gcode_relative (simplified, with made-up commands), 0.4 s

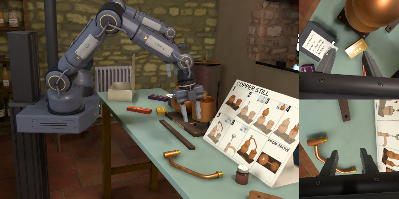R 593 -310 159, 21 -7 -98, 96 20 19, 44. L 567 234 228, 12 -10 -99, -61 -79 0, 54. Base. Camera 380 -1440 546, 4 96 -27, 100 -3 3

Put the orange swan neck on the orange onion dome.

T1 G91 G1 X-17.1 Y-55.3 Z-20.9 A-8.4 B0.8 C13.6 S43.9
